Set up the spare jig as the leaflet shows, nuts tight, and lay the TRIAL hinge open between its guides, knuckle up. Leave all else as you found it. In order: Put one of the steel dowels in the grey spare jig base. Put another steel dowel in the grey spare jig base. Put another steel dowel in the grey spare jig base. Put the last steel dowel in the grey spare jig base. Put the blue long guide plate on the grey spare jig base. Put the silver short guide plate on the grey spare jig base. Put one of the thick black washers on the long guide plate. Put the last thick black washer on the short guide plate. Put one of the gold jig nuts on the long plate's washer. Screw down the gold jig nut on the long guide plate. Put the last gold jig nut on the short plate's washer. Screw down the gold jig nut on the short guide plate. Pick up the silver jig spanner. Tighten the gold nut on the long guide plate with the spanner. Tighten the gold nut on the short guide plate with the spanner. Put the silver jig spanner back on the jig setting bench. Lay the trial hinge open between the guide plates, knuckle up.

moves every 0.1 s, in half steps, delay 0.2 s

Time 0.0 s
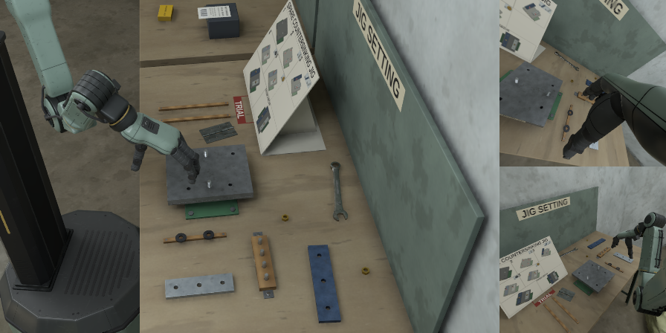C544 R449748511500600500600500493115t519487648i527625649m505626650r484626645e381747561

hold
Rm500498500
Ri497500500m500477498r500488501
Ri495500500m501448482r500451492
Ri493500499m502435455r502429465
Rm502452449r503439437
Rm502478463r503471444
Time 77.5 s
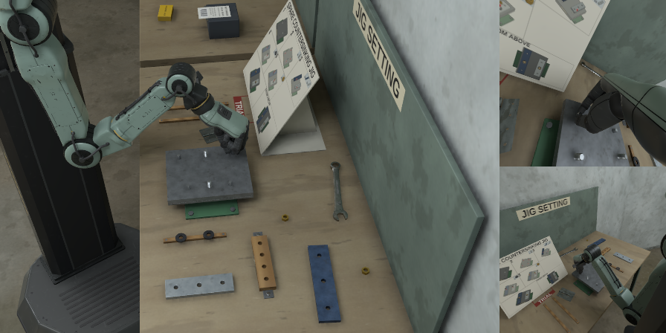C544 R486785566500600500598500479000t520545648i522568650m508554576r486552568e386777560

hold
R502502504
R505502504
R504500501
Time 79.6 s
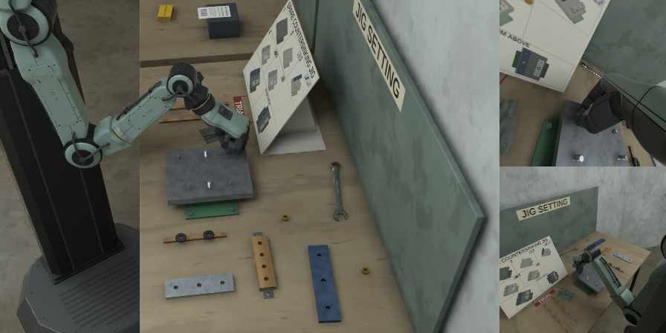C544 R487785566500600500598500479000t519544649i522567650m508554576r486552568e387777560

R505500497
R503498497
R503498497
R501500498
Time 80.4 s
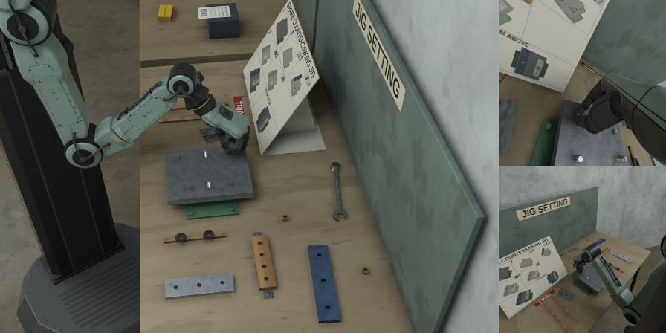C544 R487785565499600500598501479000t519544649i522567650m508554576r486552568e387777560

hold
R504502495
R501500496
R498500499
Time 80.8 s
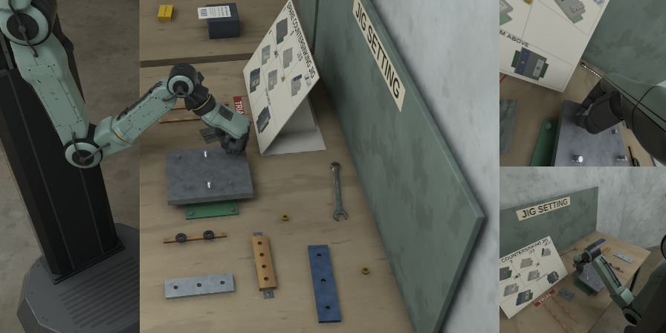C544 R487785565500600500598500479000t520543648i522567650m508554576r486552568e387777560

R497502500
R500504500
R500504500
hold
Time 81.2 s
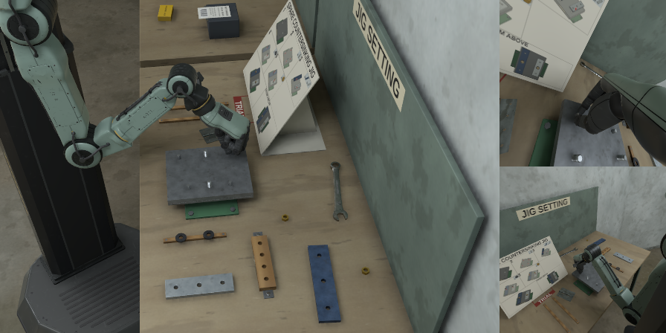C544 R487785565500600500598500479000t521544648i522567650m508554576r486552568e387777560

R500502497
R498500496
hold
R498498499t500512497
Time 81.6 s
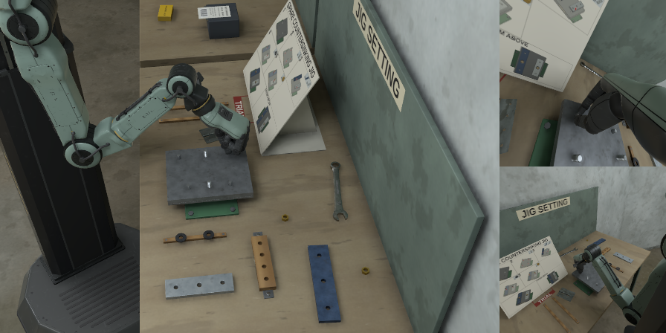C544 R487785565500600500598500479000t521544648i522567650m508554576r486552568e386777560

R498498499t500510497i501492497
R498500499t499506499i500496499
R498502499t499505499i500497499m500500501r500499501
R498504499m500499502r500499502
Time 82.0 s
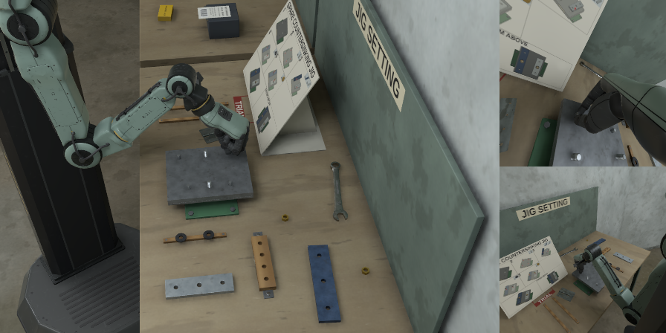C544 R487785564500600500598500479000t521545648i522567650m508554576r486552568e386777560

Ri501496499m500499503
R500504500t500506498i501494498
Rt500507498i501493498m500501500
R499502502t500508497i501492497m500501498r500500499
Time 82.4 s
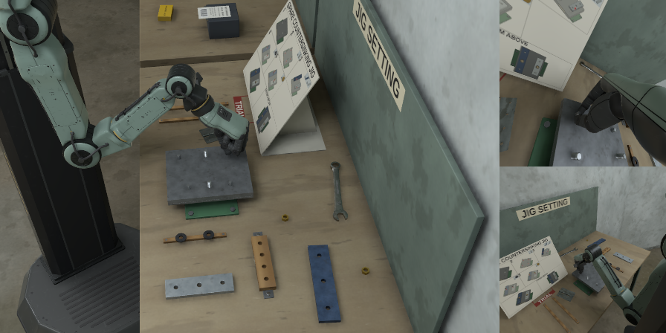C544 R486785564500600500598500479000t520545649i522568650m508553579r487551569e386777560

R499500502t500509497i501491497
R497500503t501510497i502490497m500500498r500501498
R495496503t501506498i501494498
R496498502t500504499i500496499m500499500r499500500
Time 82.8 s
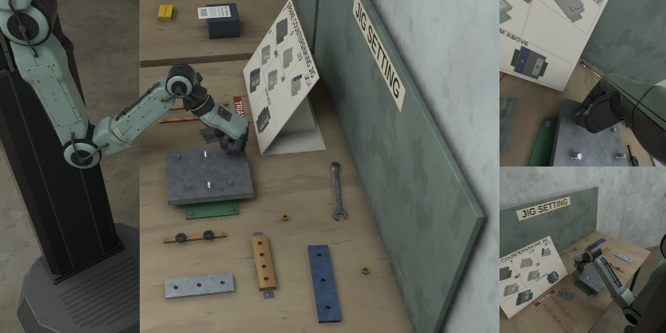C544 R486785565500600500598500479000t520545648i522568650m508554577r486551568e386777560

R500502500i500494498m500500502r500499502
R502504501i501494498
R500504500m500500502
R500504500t501505498
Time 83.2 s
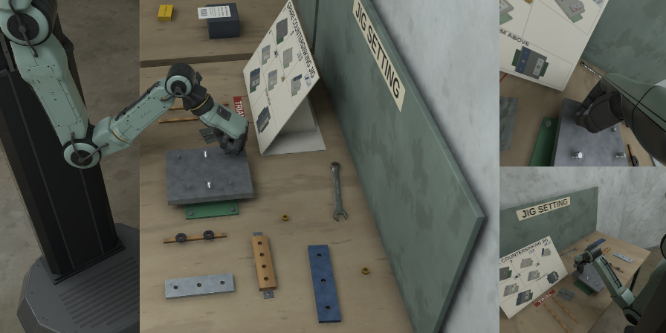C544 R486785565500600500598500479000t520545649i522568650m508554578r486551569e386777560

R500506500t501507498i501493498m500500499
Rt501508498i501492498r500500499
R496502502t501509497i501491497m500500498r500501498
R495502503t501510497i502490497
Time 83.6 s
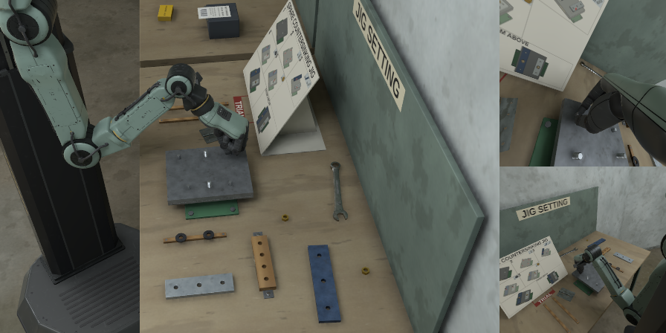C544 R486785565500600500598500479000t520545648i522568650m508554578r486551569e386777560

R497502503i502489496m500500499
R499498504
R497498503
R497500500m500500499
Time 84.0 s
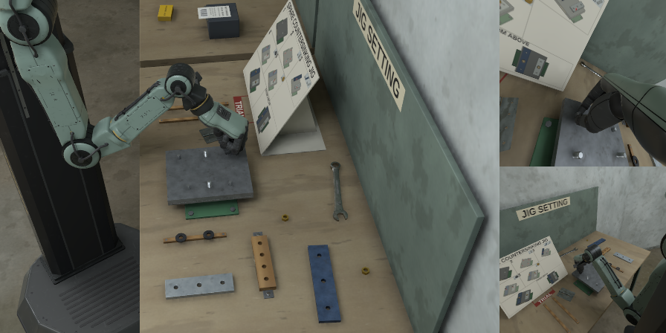C544 R486785565500600500598500479000t520546648i522568650m508554577r486552568e385777560

R498502499
R500504500
R500504500
R499504502
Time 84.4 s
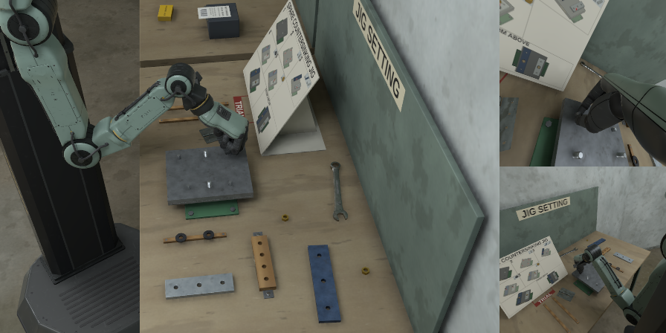C544 R486785565500600500598500479000t520546648i522568650m509554576r486552568e386777560

R496504505
R498500506
R502500501
R503502500
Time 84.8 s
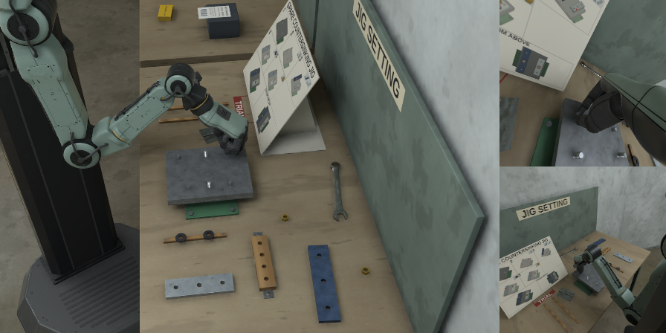C544 R486785565500600500598500479000t519546648i522568650m509554576r486552568e385777560

R500504500
hold
R499506502
R500504503
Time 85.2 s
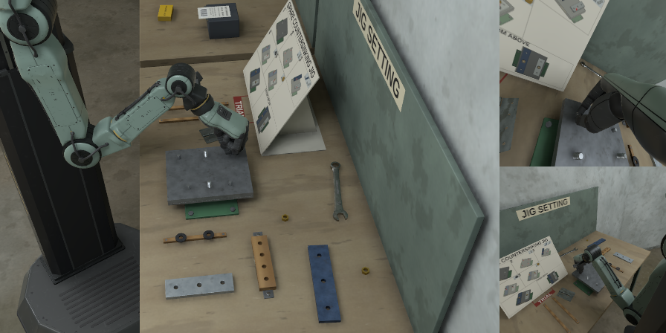C544 R486785565500600500598500479000t519546648i522568650m509554576r486552568e386777560

R499502504
R500502503
hold
R500502500
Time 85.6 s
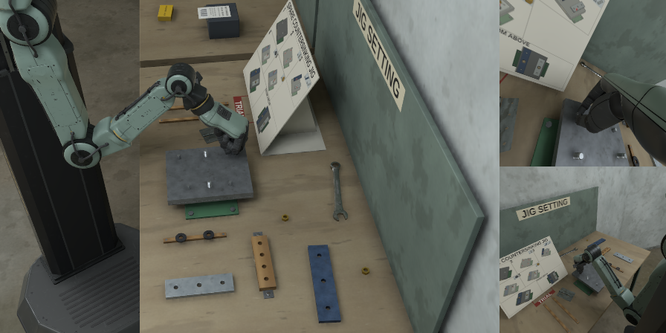C544 R486785565500600500598500479000t519546648i522568650m509554576r486552568e386777560

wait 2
Rt502507498i501492498
Rt500502499i500497499
Rt500499500i500501500
hold
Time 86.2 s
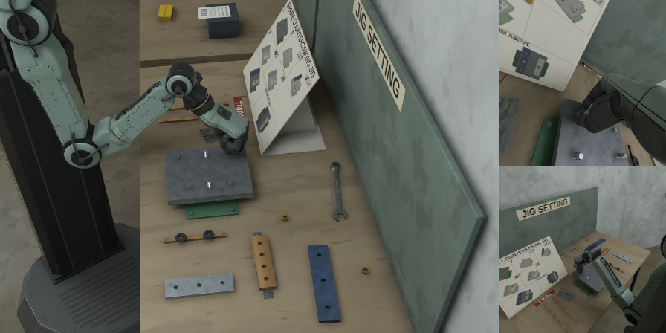C544 R486785565500600500598500479000t519546648i522568650m509554576r486552568e386777560

Ri500501500
Rt500499500i500502500
Rt500497500i499504500
Rt500493500i499507500m500499503r500499503
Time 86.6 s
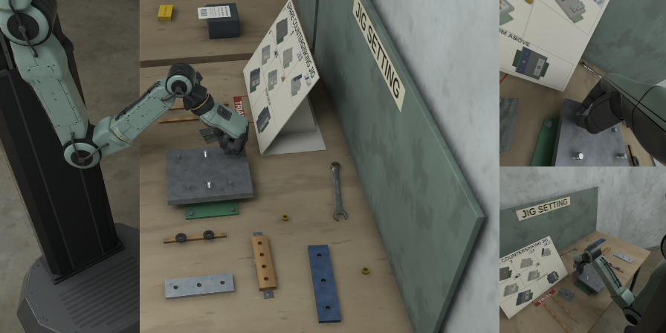C544 R486785565500600500598500479000t519544648i522569650m509554576r486552568e386777560

Rt501493500i499508500m500499505r500499506
Rt501493500i499508501m500497507r500499506
Ri499506501m499500508r500499507
Rt500498500m499500509r500498507
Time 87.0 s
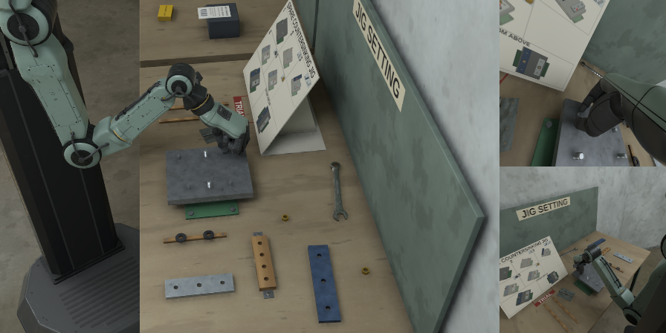C544 R486785565500600500598500479008t520537648i521575649m509552580r486551573e386777560

Rt500502500i500501500
Rt500507499i500496499m500501502r500499501
Rt500512498i501491498m500500496r500500496
R500498500t500511497i501490497r500500496
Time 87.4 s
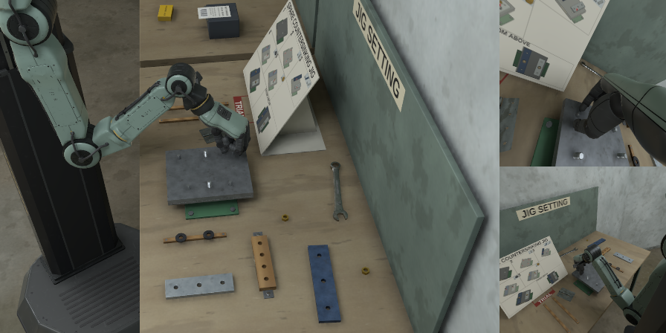C544 R486785565500600500598500479008t520537648i521576650m508552589r487549579e386777560

R500490500t501508498i501492498m500500496r500500496
R500480500t500501500i500499500m500500496r500500497
R500478500t500495502i499505502m500500496r500500497
R500480500t499490503i498508503m500500503r500500506
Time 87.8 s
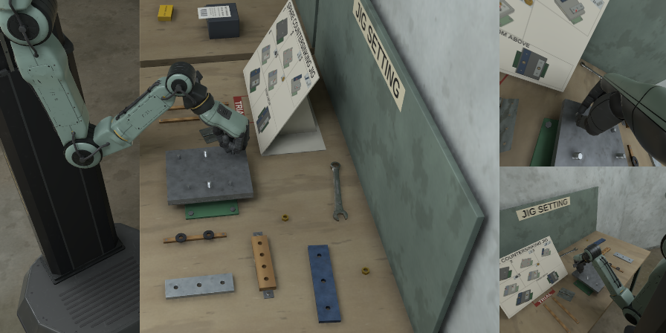C544 R486783565500600500598500479000t520547646i522567647m508552584r487549575e387777560

R500488500i499506502
Rr500500506
Ri500501500m500500503
Rm500500503
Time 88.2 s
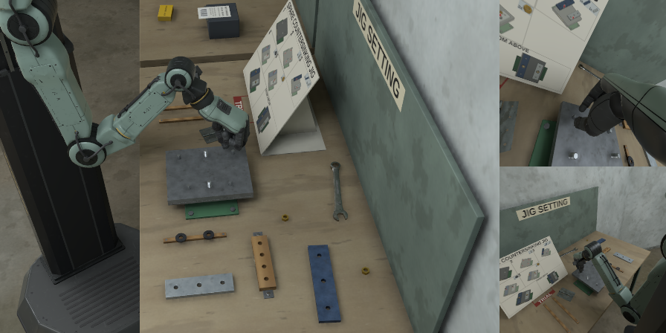C544 R486780565500600500598500479007t519538649i521575650m508552586r487549580e389777561

hold
Rt500494501i499507502
Rt500480503i498523503
Rt500466502i499529502
Rt500461499i499532499m500500501
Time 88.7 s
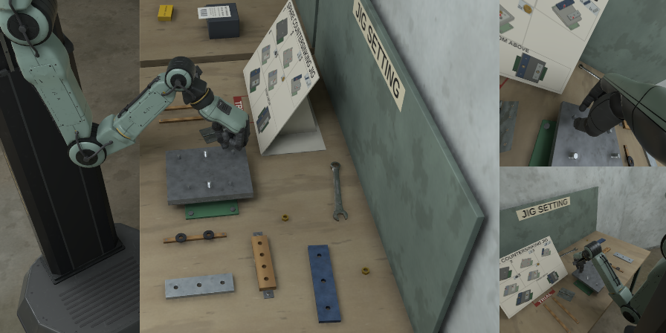C544 R486780565500600500598500479009t519537649i521577651m508552588r487549580e389777561

Rt501471497i500528496
Rt500481496i500520496
hold
hold
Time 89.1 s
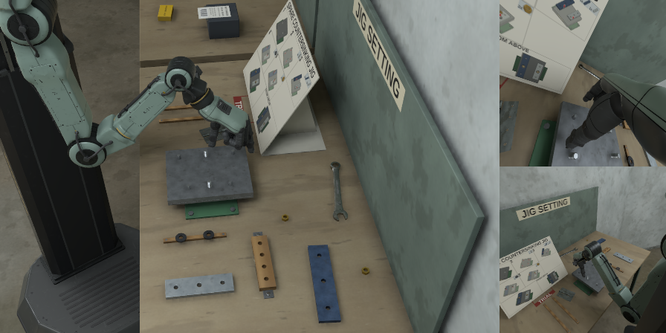C544 R486780565500600500598500479072t520494649i519618651m508552589r487549580e389777561

hold
hold
hold
R503478497t500505501i500492502
R506460490t500509501i500489502
